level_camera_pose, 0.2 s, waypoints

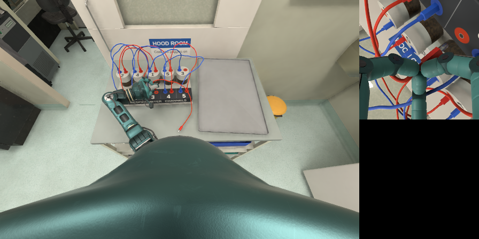R -141 575 511, 47 45 76, -85 47 25, 4, tips 0 -9 138, 10 6 134, -8 5 138. Base. Head 0 63. Camera 1563, 0 89 45, 100 0 0
R465644378547545576415547525004t500500500i500500500m500500500 B500500500 E500500

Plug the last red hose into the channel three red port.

R464645379547545576415547524000t500506496m507496495 E501500
